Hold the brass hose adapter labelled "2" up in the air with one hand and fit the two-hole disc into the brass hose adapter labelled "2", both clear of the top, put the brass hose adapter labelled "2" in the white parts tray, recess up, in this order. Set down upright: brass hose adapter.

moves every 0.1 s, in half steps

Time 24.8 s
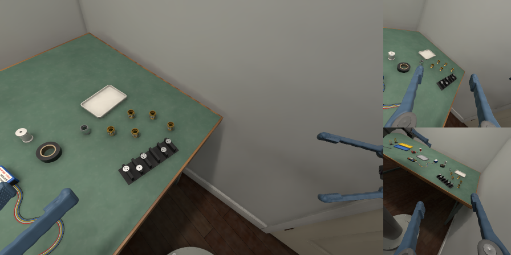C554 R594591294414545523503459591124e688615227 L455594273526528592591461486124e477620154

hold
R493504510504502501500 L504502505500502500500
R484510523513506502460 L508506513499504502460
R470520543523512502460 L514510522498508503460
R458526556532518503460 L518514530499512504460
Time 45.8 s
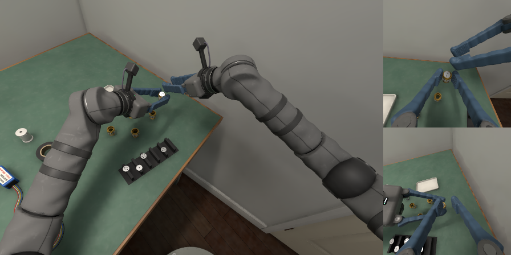C554 R505611365441565549564500577023e609590287 L501623364557547568577500436023e448617241

R489528544
R491526523
R495522507
R498514496
R499508492
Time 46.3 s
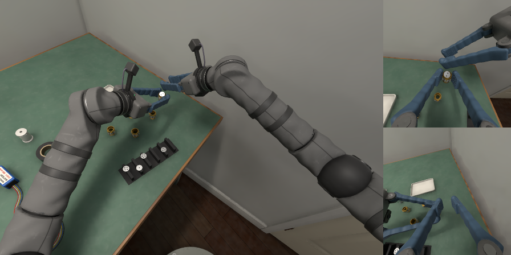C554 R503617372441564549564500577023e605588287 L501623364557547568577500436023e448617241

R497504490
R497502490
R495500489
R495500489
R495502489
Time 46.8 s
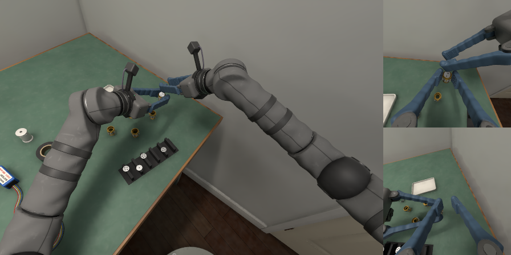C554 R502617370441564550565500576022e605590287 L501623363557547568577500436023e448617241

R495504489
R494506488 L502496501500500500504
R494508488
L500494503
R496506495
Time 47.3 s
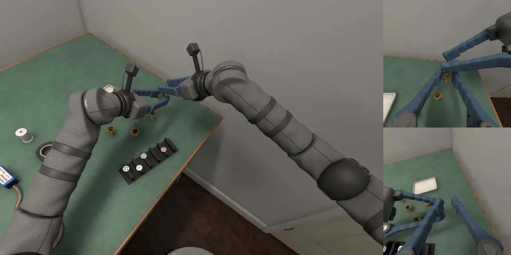C554 R502617368441564550565500576022e606590286 L501624363557548567577499436023e448617241

R496498495
R499488494
R507474490
R516462487e518502503
R523464482
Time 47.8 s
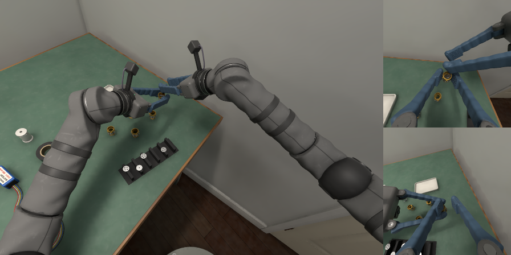C554 R503614367442564550565500576023e607590287 L501623364557547567577500436023e448617241

R521474481
R515488489
R506496495
hold
hold
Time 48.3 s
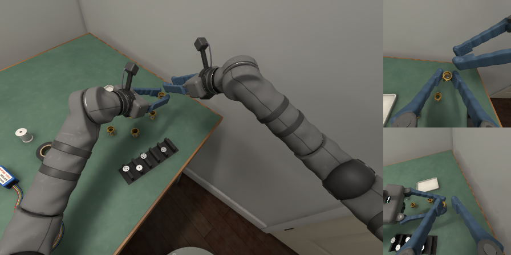C554 R506610364441564550565500576023e610591287 L501623364557547567577500436023e448617241

hold
R503498492498498499509 L503500492499510504500
R509498484497496500500 L508500486497522508500
R513496478496494499500 L509500480496534512500
R513498475496494499500 L511500478495540514500
R511496474494494501500 L510500475494542515500
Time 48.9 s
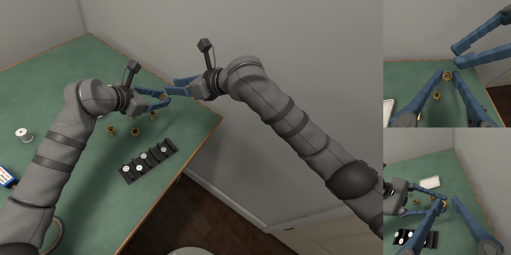C554 R507610362440565547563501578025e613592287 L502623361563551559567502426023e444611245

R511498474494494501500 L508498474494544515500
R513500475493494500500 L508498474494544515500
R510500475494492498500 L510498475492544514500
R507502476494492498500 L510500475492542514500
R508502479494492501500 L510498475494542515500
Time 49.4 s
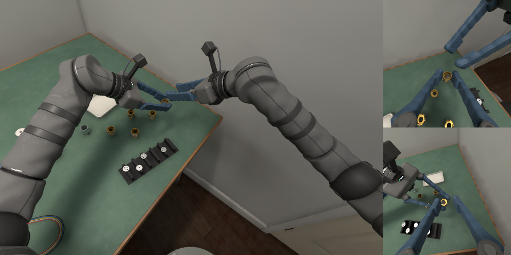C554 R510610355438567541558504581032e617593287 L505623355572562531536505407023e441600255

R507504480494494501500 L508500474494542515500
R504506481494494501500 L508498474494542515500
R502508480493494500500 L507500476494542515500
R501510481494494498500 L509498477494540515500
R502508484496494499500 L507498480495536514500
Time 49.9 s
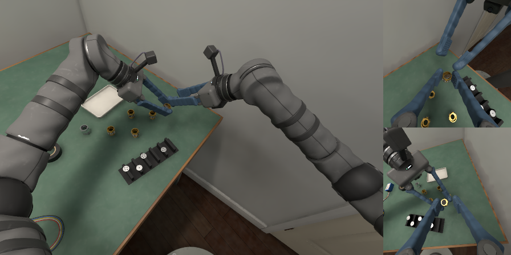C554 R510611351437569536555508583032e619594287 L507623350571570508508503400023e443590266

R500508486496494499500 L505498482495532511500
R501506488 L503500485496524509500
R500504493 L502500490497516508500
R501502496 L502500494499510504500
hold
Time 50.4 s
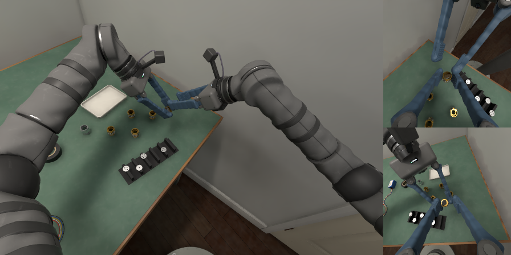C554 R511612349436570532553509585032e620594287 L508623347566575492488500401023e445585272

R500502500500498500500
hold
R500500500
hold
hold
R494506508
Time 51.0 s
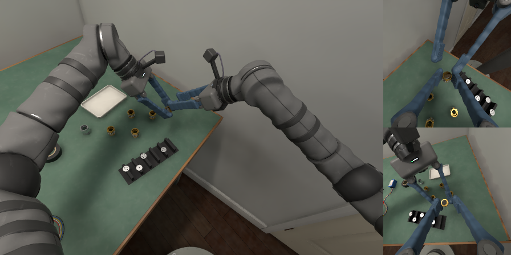C554 R511612349436570532552509585032e620594287 L508623347565575491486500401023e445585272

R490512515
R486516520
R488516521
R490512518
R494510513
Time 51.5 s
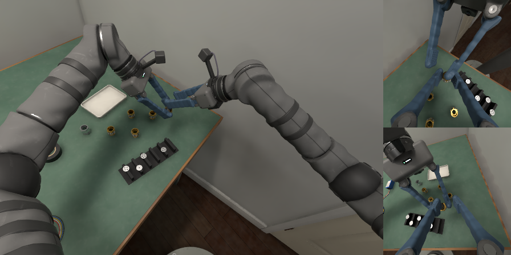C554 R508615352436570531552510585032e616594287 L508623347565575491486500401023e445585272

R495508504
R494506498
R492506497
R492504497
R494504498
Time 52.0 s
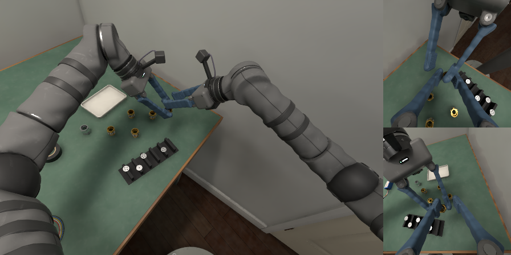C554 R507617353436570532552509585032e615594286 L508623347565575491486500401023e445585272

R495504497
R497504498
R497504498
hold
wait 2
R500498500
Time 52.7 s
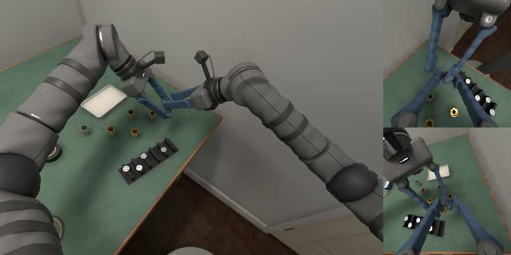C554 R506617352436570532552509585031e615594286 L508623347565575491486500401023e445585272

R504492501
R506482502
R510476502500500500504 L500500500499502502500
R511480498 L501500498499514502500
R513488492499498502500 L501500498500526500500
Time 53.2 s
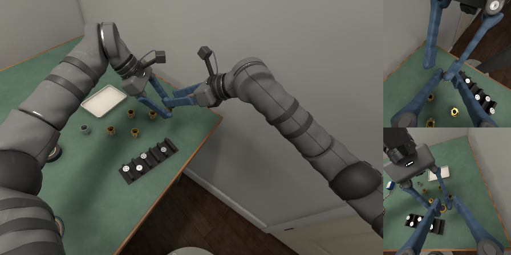C554 R508613352435570531552510585032e616593287 L508623347565575488482500402023e446584273

R512494489 L501500498500536500500
R514496488500496503500 L498500499500540500500
R512496486e515514493 L498500499499540502500
R511498488502496501500 L498498499499538502500
R507498490 L498498499500530500500
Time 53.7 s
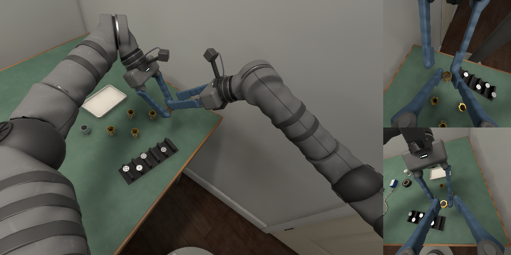C554 R511613350434569530550510586036e619595286 L508623346559575470455500411023e454576283

R505500493 L500498500500520500500
hold
R501500498 L500500500502504501500
hold
hold
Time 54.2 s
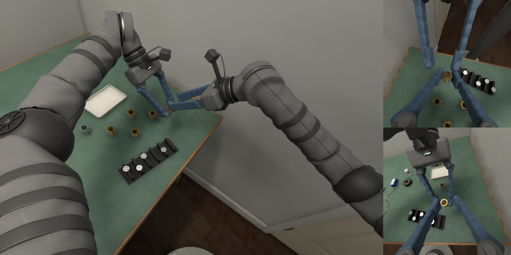C554 R511612349434569530549510587036e620595286 L508623346556576467449500414023e458573286

hold
R493508507
R485514514
R482520519
R486518520
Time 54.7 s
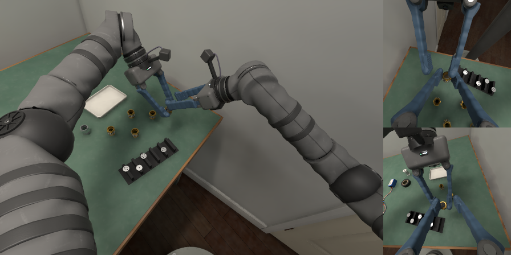C554 R509615351434569530549510587036e618595286 L508623346556576467449500414023e457573285

R491514513
R493510510
R494506505
R494504505
R494502505
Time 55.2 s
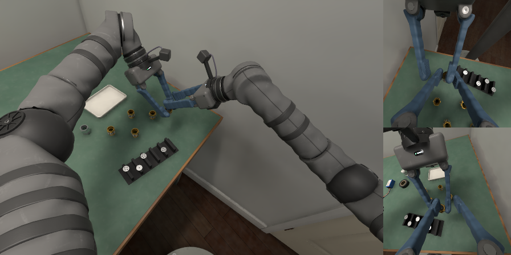C554 R507617353434569530549510587036e615595286 L508623346556575467449500414023e457573285

R495502504
R495502504
R493502503
hold
hold
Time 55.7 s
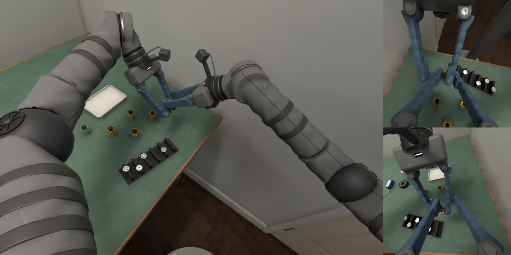C554 R506617354434569530549510587036e614594286 L508623346556575467449500414023e457573285

hold
hold
hold
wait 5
R507488497
R512476494
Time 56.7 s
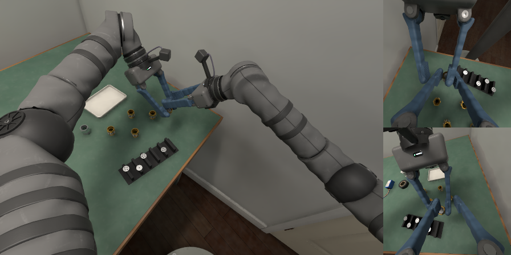C554 R506617354434569530549510587036e614594286 L508623346556575467449500414023e457573285

R521464491500498500500
R530460485503496500500
R545458481507492497500
R556458476511488495500
R553464476512486494500
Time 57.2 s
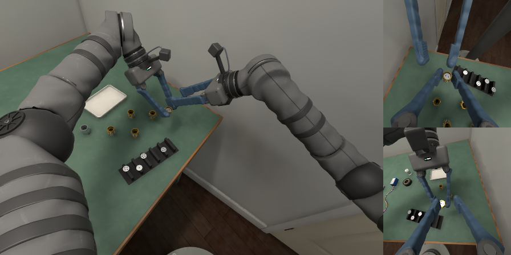C554 R513609351433568530547507588036e623593287 L508623346557575467449500414023e457573285

R544474479512486494500
R525484488
hold
R501498498
hold
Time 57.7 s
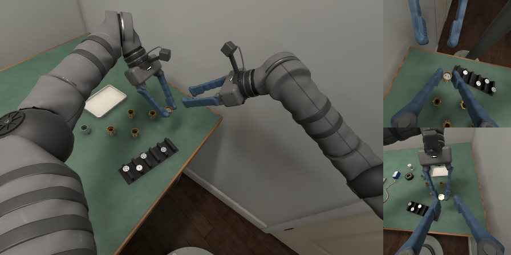C554 R520605348433568530541500591036e629592288 L508623346556575467449500414023e457573285

hold
L481502509500486497500
L461504517500470497500
R500500500 L442508523501458496500e456532459
L441508525501454496500
L441508525501454496500
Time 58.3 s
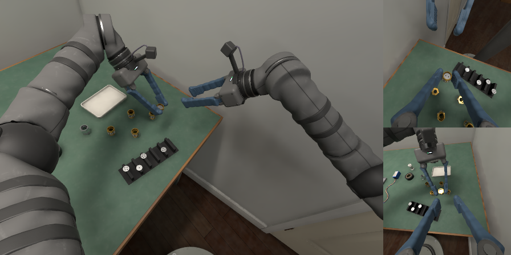C554 R520605348433568530541500591036e629592288 L500624349564574479468501405023e451577280

L441506525501454496500
L441506525502456494500
L441506525503456495500
L440508526502456497500
L440508526501454496500
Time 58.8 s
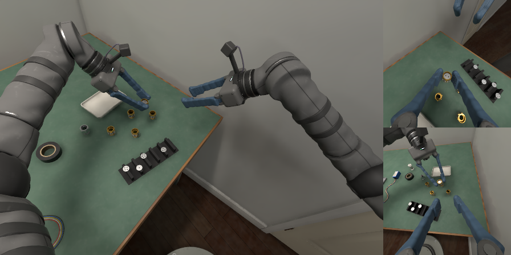C554 R520605348433568530541500591036e629592288 L488625354569572500498502400023e442583270

L440508526501454496500
L438508525501454496500
L438508525502456497500
L438508525503456495500
L438510525503456495500e482526456
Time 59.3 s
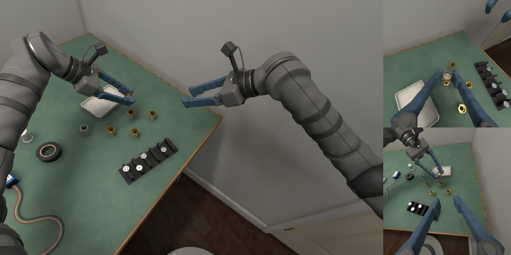C554 R520605348433568530541500591036e629592288 L473627360566570527535503406023e436587260

L438512525501454496500
L438514525501454496500
L437514524501454496500
L437516524502456497500
L437520524502456497500
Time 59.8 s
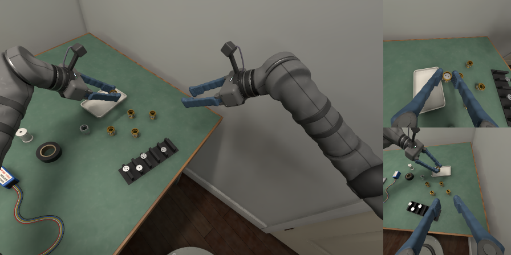C554 R520605348433568530541500591036e629592288 L460630366556567548565501424023e433592251

L439524523502456497500
L439524523501456496500
L450520519502462497500
L462514515501472498500
L477508508501484498500
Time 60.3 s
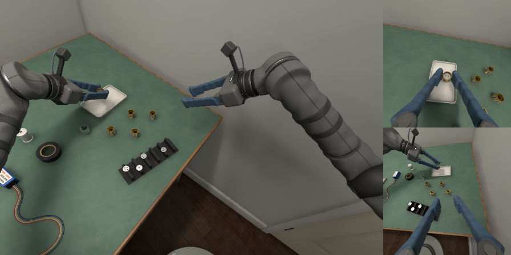C554 R520605348433568530541500591036e629592288 L448635370541565564584500446023e432596246

L487504505500492500500
L496502502500496500500
hold
L500500500
hold
hold
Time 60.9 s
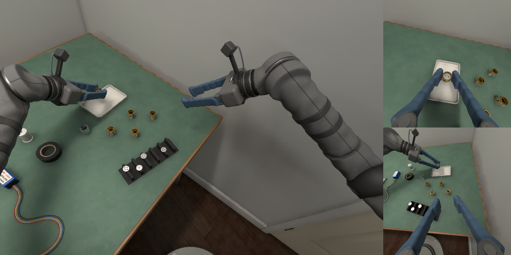C554 R520605348433568530541500591036e629592288 L446635371538565565586500449023e432596246

L502512504
L504524505
L508536510e519522511
L508540510
L506536509
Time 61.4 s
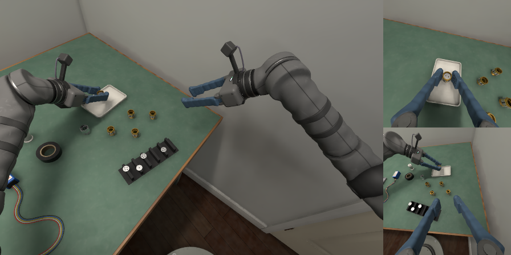C554 R520605348433568530541500591036e629592288 L447641372539565565586499449023e435599247

L503530507
L502522504
L502518504
hold
hold
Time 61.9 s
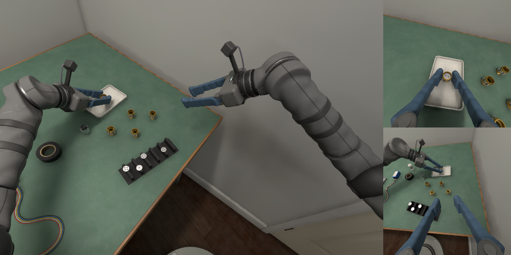C554 R520605348433568530541500591036e629592288 L448646373539565565586500449023e437601249

hold
L500504500500500500513
hold
hold
hold
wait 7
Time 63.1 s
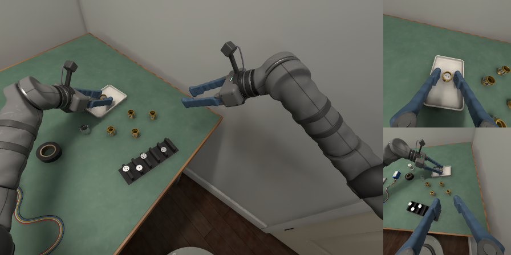C554 R520605348433568530541500591036e629592288 L448646373539565565586500449036e437601249

hold
L498490499
L495474494
L490454483
L482436470
L474426457
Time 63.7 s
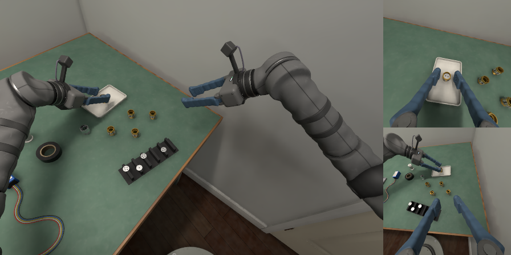C554 R520605348433568530541500591036e629592288 L446639371538565565586500449036e434598246

L465420441
L465424439
L469436444e461464448
L478458462
L489478480
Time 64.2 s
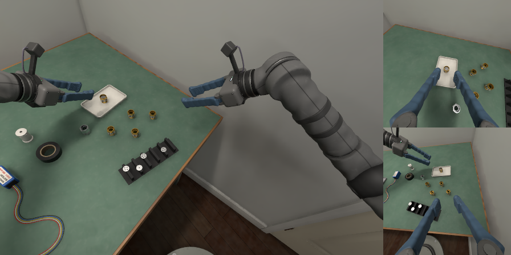C554 R520605348433568530541500591036e629592288 L439624359538565565586500450036e424590234

hold
hold
L500500500
R500500500
hold
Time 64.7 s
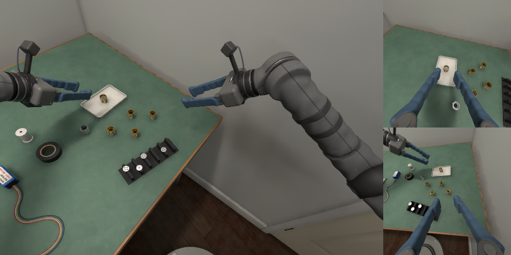C554 R520605348433568530541500591036e629592288 L439623358539565565586500449036e424589233

hold
hold
hold
hold
hold
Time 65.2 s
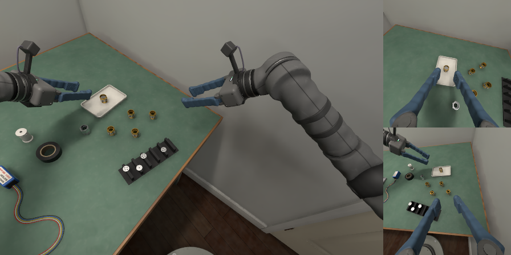C554 R520605348433568530541500591036e629592288 L439623358539565565586500449036e424589233

done
